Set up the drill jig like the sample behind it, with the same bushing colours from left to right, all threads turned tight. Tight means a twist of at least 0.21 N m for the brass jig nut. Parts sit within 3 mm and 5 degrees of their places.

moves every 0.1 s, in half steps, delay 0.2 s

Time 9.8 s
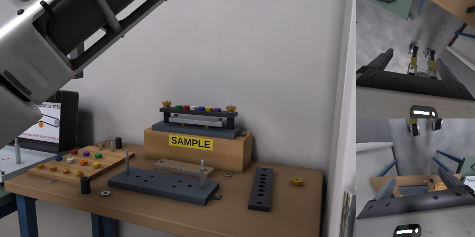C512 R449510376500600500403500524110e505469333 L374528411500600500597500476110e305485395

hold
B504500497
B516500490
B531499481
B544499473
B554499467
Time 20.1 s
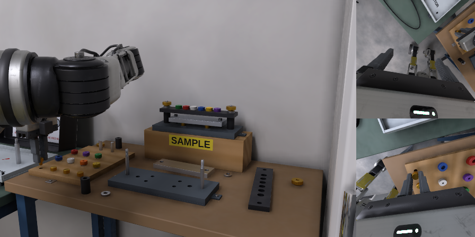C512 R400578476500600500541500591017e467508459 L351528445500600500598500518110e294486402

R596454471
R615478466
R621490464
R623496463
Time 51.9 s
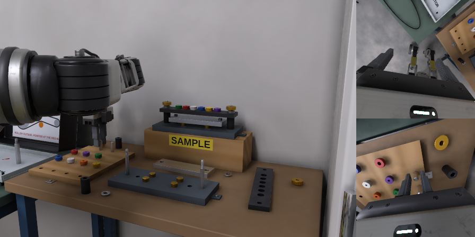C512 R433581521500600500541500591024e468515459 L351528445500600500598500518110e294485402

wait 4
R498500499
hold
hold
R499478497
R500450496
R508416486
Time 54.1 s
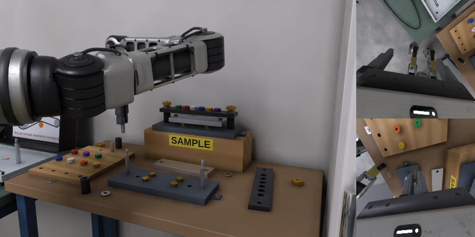C512 R463552475500600501541500591011e517500432 L351528445500600500598500518110e294485402

R539582442
R525604468
R510598485
R503574495e500506496
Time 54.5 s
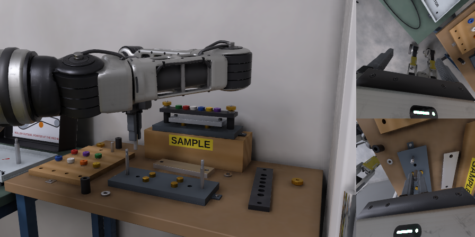C512 R473562459500600500541500591011e529508416 L351528445500600500598500518110e294485402

R501550498
R501524503
R500508500
R500500500
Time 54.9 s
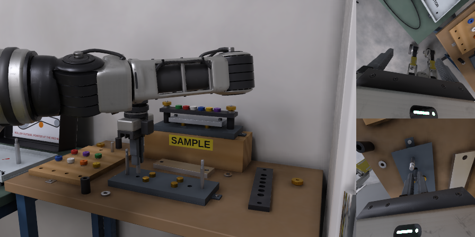C512 R474577458500600499541500591011e530511414 L351528445500600500598500518110e294485402

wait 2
R500502500
R499504502
R499506502
R500508500
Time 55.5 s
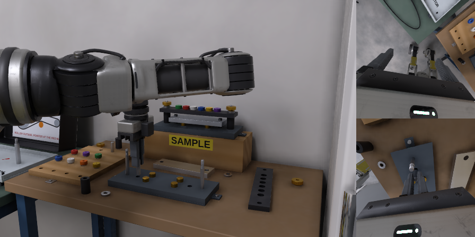C512 R474577458500600500541500591011e530511414 L351528445500600500598500518110e294485402

R500508500
R500508500
hold
hold
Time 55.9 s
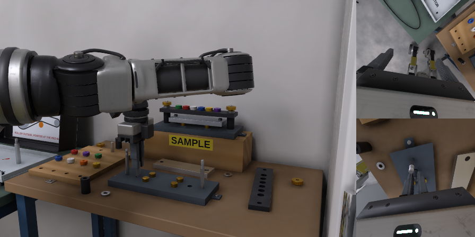C512 R474578458500600500541500591011e529511414 L351528445500600500598500518110e294485402

hold
R501508498
R501514498
R504520497
R504522497
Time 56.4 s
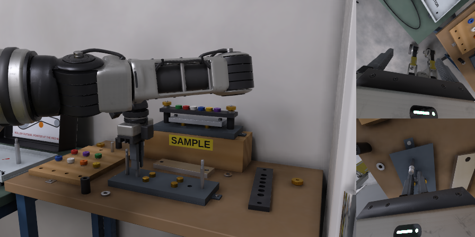C512 R474579458500600500541500591011e529512414 L351528445500600500598500518110e294485402

R504524497
R504522497
R503508499
R501498498498500499512
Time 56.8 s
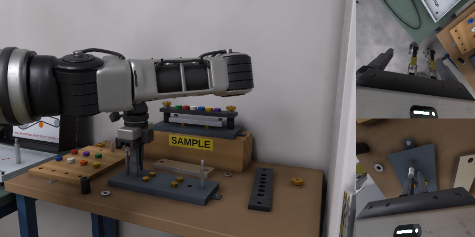C512 R474582458500600500541500591011e529512415 L351528445500600500598500518110e294485402

R500496500
R500494500
hold
R500498500
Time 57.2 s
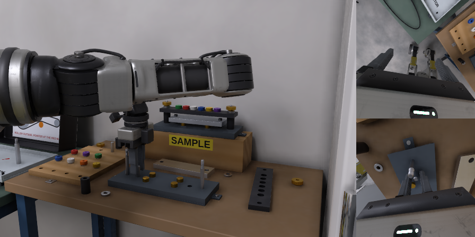C512 R474582458500600500541500591023e529512415 L351528445500600500598500518110e294485402

R500486500
R500472500
R500468500
R500472500
